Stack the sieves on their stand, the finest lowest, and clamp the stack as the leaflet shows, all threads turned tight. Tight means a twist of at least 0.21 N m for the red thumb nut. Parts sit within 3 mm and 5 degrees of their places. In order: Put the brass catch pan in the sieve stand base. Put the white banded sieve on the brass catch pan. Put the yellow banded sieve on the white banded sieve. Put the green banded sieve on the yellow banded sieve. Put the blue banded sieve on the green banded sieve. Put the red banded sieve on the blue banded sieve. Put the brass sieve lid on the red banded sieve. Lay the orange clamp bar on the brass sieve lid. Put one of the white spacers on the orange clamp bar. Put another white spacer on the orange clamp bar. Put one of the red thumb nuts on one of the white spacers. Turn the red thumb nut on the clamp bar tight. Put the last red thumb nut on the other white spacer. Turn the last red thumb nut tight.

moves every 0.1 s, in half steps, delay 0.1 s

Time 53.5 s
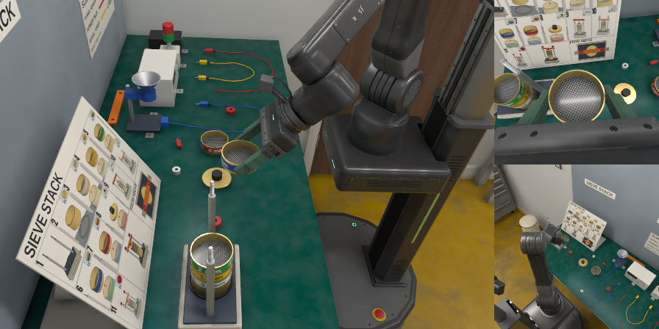C543 R510647401432573497496500600078e586535455

R569500409500482500500
R567500408498482499500
R566500407498484499500
R558502404498486499500
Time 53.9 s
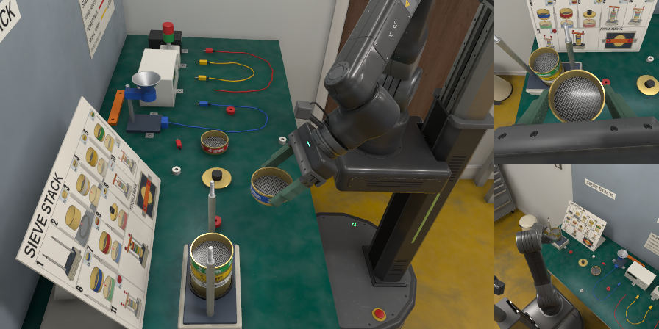C543 R524647380433573489484500599078e588536448

R534508403500490500500
R503516408500498500500
R454522439498510499500
R414524476498522499500
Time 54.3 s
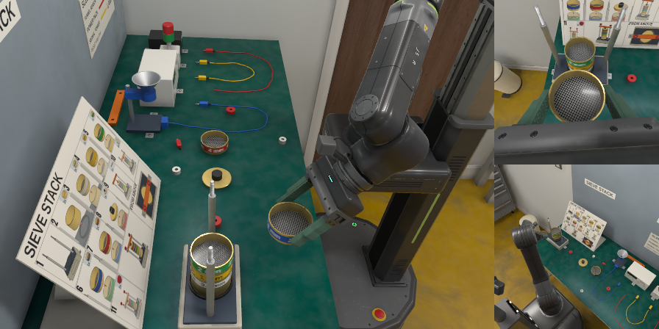C543 R527649363433574488481499598078e586539437

R396524498500524500500
R399522502499520502500
R408516502499512502500
R420512501
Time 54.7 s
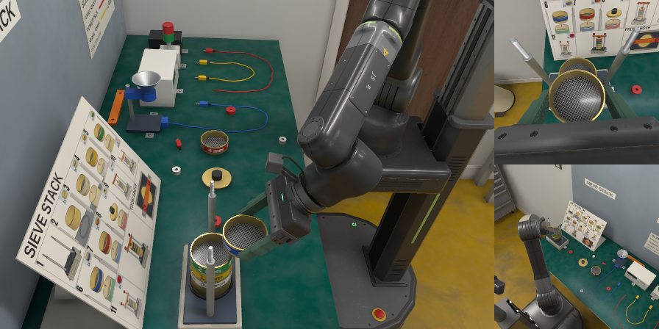C543 R503655361433574498497500600078e572548426

R439508501
R459506502
R481500502
hold
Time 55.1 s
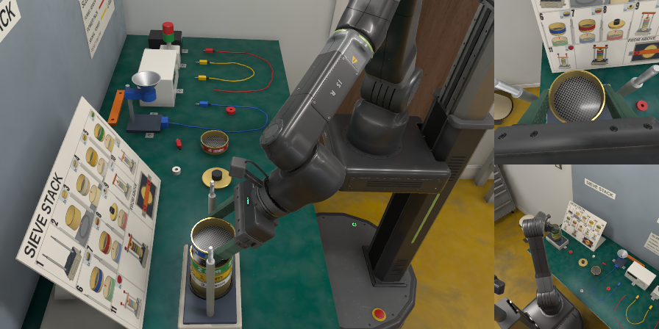C543 R494657361432574498497500600078e567550425

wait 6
R501498503
hold
hold
R503506504
R503516504
